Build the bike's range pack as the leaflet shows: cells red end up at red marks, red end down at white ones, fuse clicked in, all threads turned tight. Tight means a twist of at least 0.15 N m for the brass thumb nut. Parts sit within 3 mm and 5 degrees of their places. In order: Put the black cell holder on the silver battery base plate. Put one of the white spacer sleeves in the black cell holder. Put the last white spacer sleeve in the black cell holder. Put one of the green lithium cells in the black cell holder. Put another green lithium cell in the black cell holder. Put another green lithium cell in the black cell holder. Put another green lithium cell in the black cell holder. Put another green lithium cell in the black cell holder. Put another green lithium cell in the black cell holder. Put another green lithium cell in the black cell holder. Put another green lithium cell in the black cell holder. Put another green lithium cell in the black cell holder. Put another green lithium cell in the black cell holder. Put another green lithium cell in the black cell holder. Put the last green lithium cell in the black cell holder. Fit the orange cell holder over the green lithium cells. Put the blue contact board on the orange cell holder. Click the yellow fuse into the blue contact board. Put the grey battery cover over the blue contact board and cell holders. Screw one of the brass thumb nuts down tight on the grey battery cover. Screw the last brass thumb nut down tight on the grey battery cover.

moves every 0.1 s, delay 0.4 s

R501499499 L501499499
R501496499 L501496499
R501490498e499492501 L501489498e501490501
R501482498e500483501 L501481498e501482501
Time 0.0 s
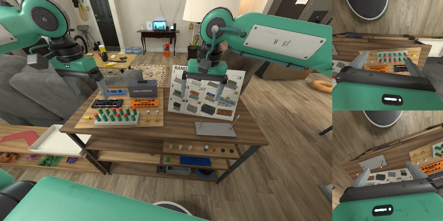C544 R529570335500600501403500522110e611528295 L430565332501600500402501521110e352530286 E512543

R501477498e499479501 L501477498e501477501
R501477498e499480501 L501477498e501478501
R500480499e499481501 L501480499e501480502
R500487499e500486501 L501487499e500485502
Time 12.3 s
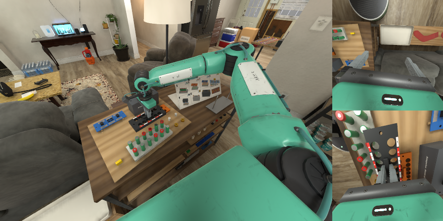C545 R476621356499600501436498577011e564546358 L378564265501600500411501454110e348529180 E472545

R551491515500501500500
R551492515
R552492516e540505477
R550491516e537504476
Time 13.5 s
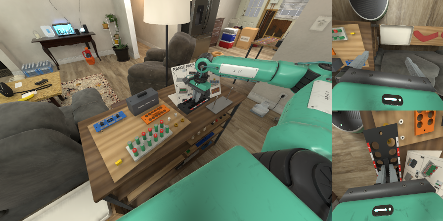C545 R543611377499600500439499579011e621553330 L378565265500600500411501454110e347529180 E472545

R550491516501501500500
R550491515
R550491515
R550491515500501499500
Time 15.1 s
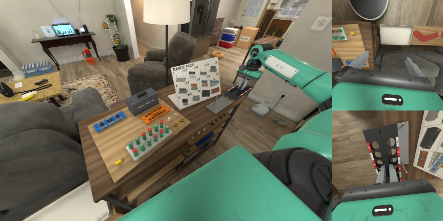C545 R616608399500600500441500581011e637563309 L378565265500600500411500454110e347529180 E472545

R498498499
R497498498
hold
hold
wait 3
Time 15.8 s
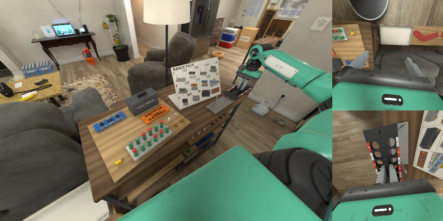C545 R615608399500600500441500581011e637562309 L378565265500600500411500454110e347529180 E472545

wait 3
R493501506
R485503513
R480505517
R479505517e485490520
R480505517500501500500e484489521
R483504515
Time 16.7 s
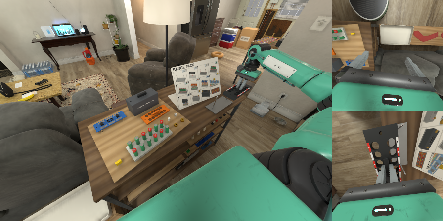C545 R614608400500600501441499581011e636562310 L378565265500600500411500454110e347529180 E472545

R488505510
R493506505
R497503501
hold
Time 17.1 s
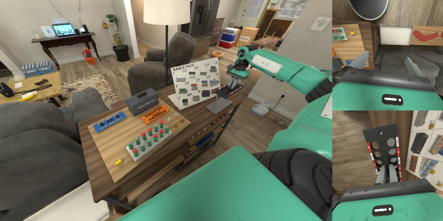C545 R605612408500600500442500581011e631559318 L378565265500600500411500454110e347529180 E472545

hold
hold
hold
R500499499
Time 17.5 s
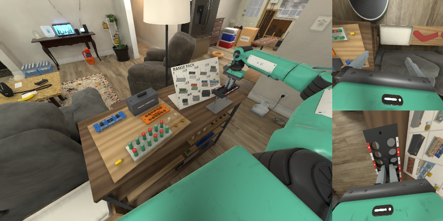C545 R602614411500600500442500581011e628557322 L378565265500600500411500454110e347529180 E472545

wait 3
R499499498
R499501498
R500503498
R500504498
R500504499
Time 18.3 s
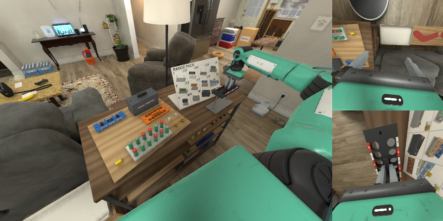C545 R602614411500600500442500581011e628557322 L378565265500600500411500454110e347529180 E472545

R500502499
hold
hold
hold
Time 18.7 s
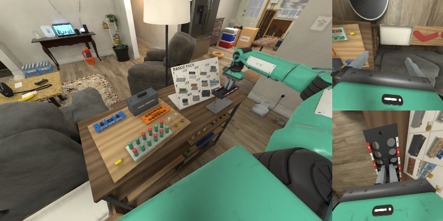C545 R602616411500600500442500581011e628558322 L378565265500600500411500454110e347529180 E472545

hold
R500508498
R500519498
R500524499
R499525499
R499525499
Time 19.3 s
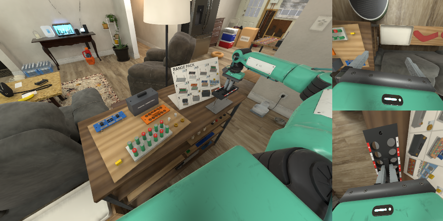C545 R602617411500600500442500581011e628558322 L378565265500600500411500454110e347529180 E472545

R500525499
R500524499
R500524498
R500521499
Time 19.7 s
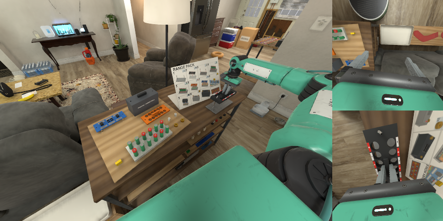C545 R602627411500600500442500581011e628559323 L378565265500600500411500454110e347529180 E472545

R500517499
R500511498
R499507498
R499502499e497497504 Le500499500
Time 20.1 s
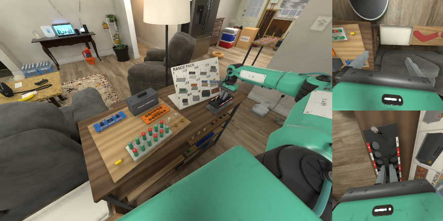C545 R602639411500600500442500581011e626561324 L378565265500600500411500454110e347529180 E472545

hold
hold
hold
R500499499
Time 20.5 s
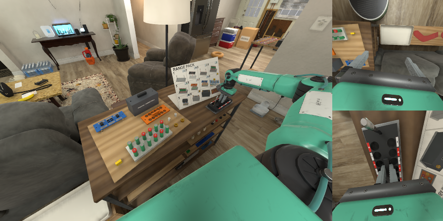C545 R602645411500600500442500581011e626562325 L378565265500600500411500454110e347529180 E472545

hold
hold
hold
hold
hold
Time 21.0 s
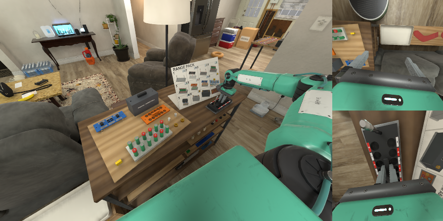C545 R602645411500600500442500581011e625561326 L378565265500600500411500454110e347529180 E472545

hold
hold
R500498499500500500513
R500499499
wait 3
R499490499500501501500
R497479499499504501500
R487471499499508502500
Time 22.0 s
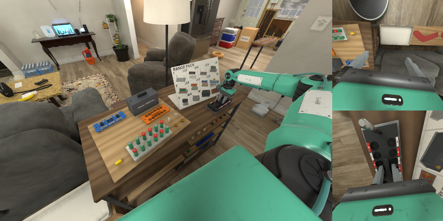C545 R602645411500600500442500581024e625561326 L378565265500600500411500454110e347529180 E472545

R473469499498513504503
R459473500497515505500
R449481499497515505500
R446488494497516505500
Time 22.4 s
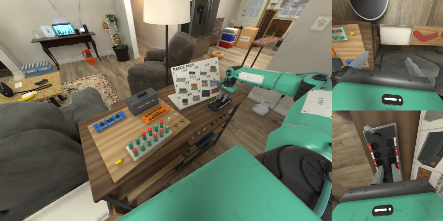C545 R601639411499600499446500584024e626561325 L378565265500600500411500454110e347529180 E472545

R446493487498516506500e492495508
R448496482499516506500
R449498477499516506503
R450500474499516506500
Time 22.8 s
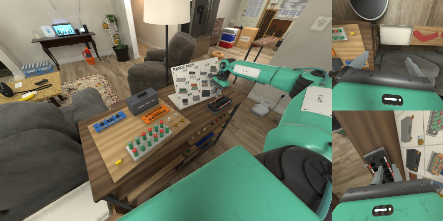C545 R582630411491600497466500594027e623559328 L378565265500600500411500454110e347529180 E472545

R450502474499515506504
R450502474500515506500e496499504
R450502473500515507500e494496505
R452502474501516507500
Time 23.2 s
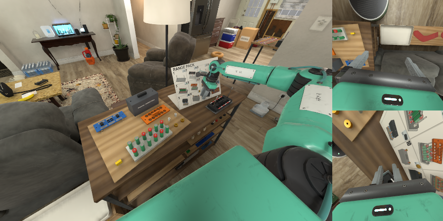C545 R559629404482598498490500599030e621558330 L378565265500600500411500454110e347529180 E472545

R452502474501516506500
R454504476501516506503
R461509479501515506500
R471514485501513505500
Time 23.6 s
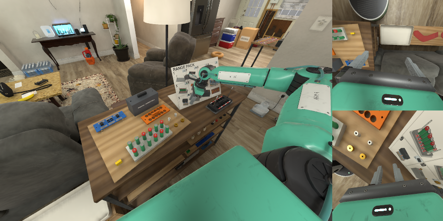C545 R537629393473596504513500599031e620556331 L378564265500600500411500454110e347529180 E472545

R484517491501509503500
R493514495501505502500
hold
R500500499
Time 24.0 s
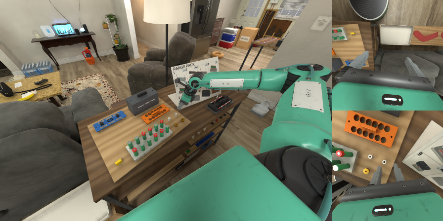C545 R518632384467594513536500593034e616556335 L378564265500600500411501454110e348529180 E472545

hold
hold
hold
R501499500
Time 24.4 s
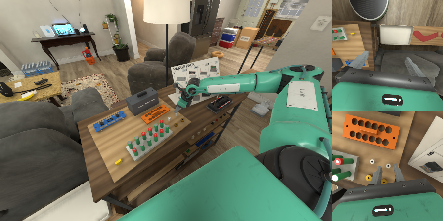C545 R515637382466593516542500591034e614558337 L378564265500600500411500454110e348529180 E472545

R502500500
R502500500
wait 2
R501500499
R501508499
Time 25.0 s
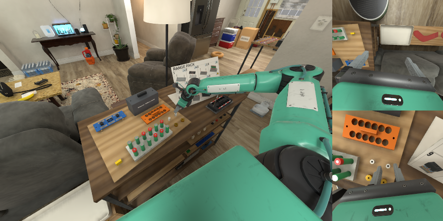C545 R515637382466593516542500591034e614558337 L378564265500600500411501454110e348529180 E472545

R500516498
R500518498
R500516499e494501505
R500515499
R500512499
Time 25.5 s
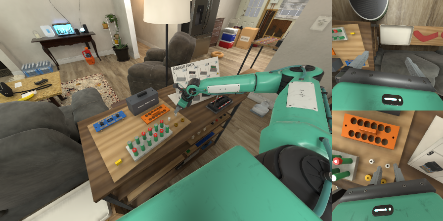C545 R515639382466593516542500591034e614559337 L378564265500600500411501454110e348529180 E472545

R500507499
hold
R501499499
R501499499500500500473
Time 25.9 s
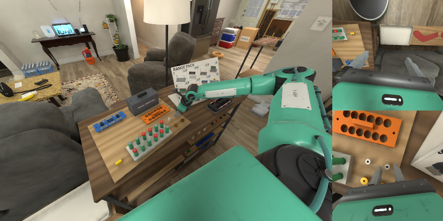C545 R515648382466593516542500591034e612561339 L378565265500600500411501454110e347529180 E472545

hold
hold
hold
hold
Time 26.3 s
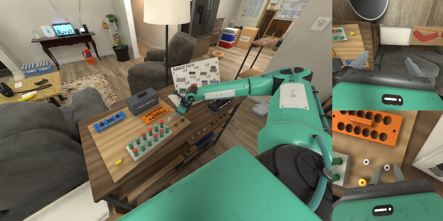C545 R515650382466593516542500591034e611561339 L378565265500600500411501454110e347529180 E472545

hold
R501487499
R504475501
R516469505
R530470510
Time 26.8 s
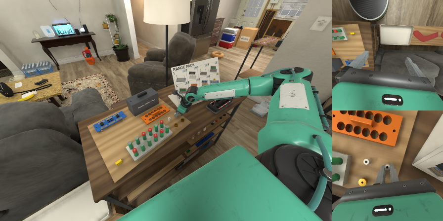C545 R515650382466593515542500591014e611561339 L378565265500600500411501454110e347529180 E472545

R541474514
R546478517
R549481518
R550482518
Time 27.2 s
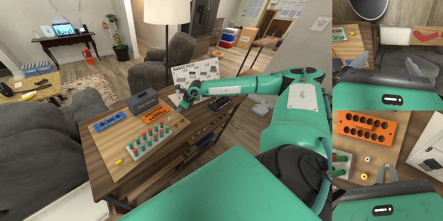C545 R520640384466593516542500591014e616560336 L378565265501600500411501454110e348529180 E472545

R549483518
R549483518
R549483518
R549483518
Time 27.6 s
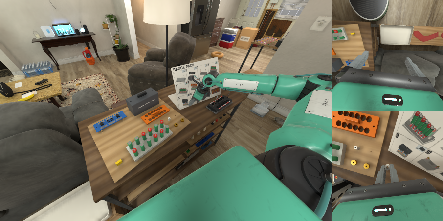C545 R540630391466593515542500591014e627560324 L378565265500600500411501454110e347529180 E472545

R549483518
R549483518
R549484518
R550486518
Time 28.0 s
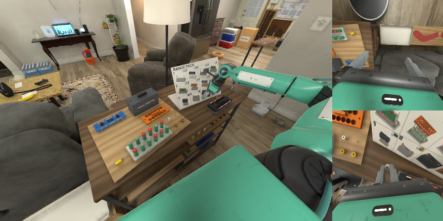C545 R562623399466593515542501591014e633562316 L378565265500600500411501454110e347529180 E472545

R550488518
R550489518
R551490519
R550493519e491493513 Le500500501
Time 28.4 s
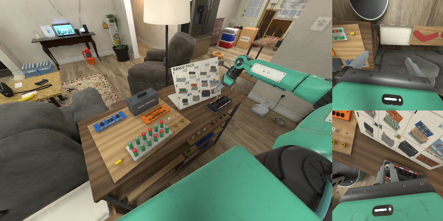C545 R584616408466593515542501591014e635562312 L378565265500600500411500454110e347529180 E472545

R549498518
R544502516501500499500
R530511510501500499500
R516515505
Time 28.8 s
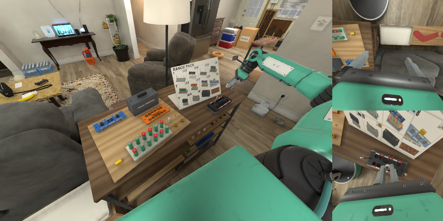C545 R607613416465593515542501591014e634562314 L378565265500600500411500454110e347529180 E472545

R506510501
hold
hold
hold
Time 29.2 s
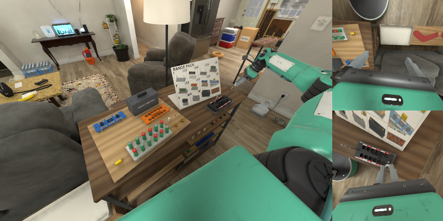C545 R623615421465593515541501591014e629559321 L378564265500600500411500454110e347529180 E472545

hold
R499498499
R498498498
hold
hold
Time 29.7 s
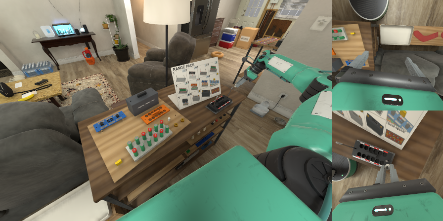C545 R624617422466593515541500591014e629560322 L378564265500600500411500454110e347529180 E472545

hold
hold
hold
hold
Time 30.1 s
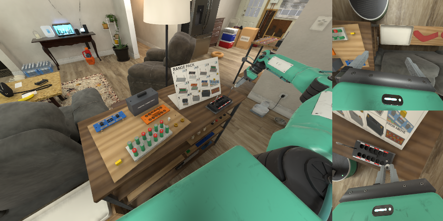C545 R624617422466593515542500591014e629560321 L378564265500600500411500454110e347529180 E472545

hold
hold
R495499500
R492500501
R491501502
R491501502
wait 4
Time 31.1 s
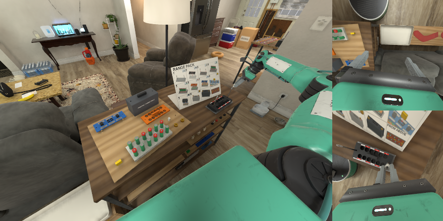C545 R621618423466593515541500591014e628560322 L378564265500600500411500454110e347529180 E472545

hold
R499501499
R499503499
R500504498
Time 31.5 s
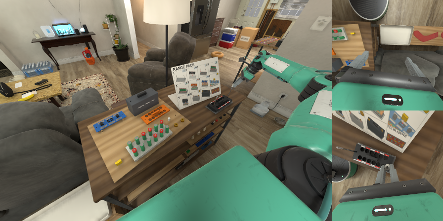C545 R620618423466593515541500591014e628560322 L378564265500600500411500454110e347529180 E472545

R500504498
R500502498
R499500499
hold
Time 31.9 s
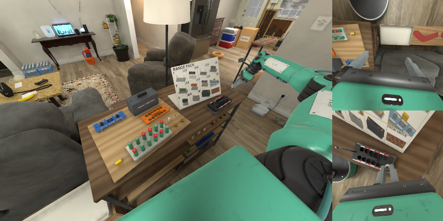C545 R620619423466593515541500591014e628560323 L378564265500600500411500454110e347529180 E472545

hold
R500509498
R500519498
R500525499
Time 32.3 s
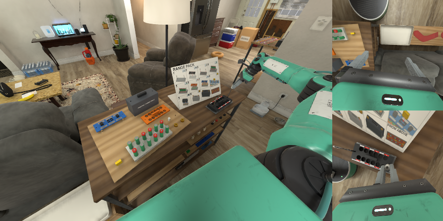C545 R620621423466593515541500591014e628560323 L378564265500600500411500454110e347529180 E472545

R499526499
R499526499
R500525498
R500522498
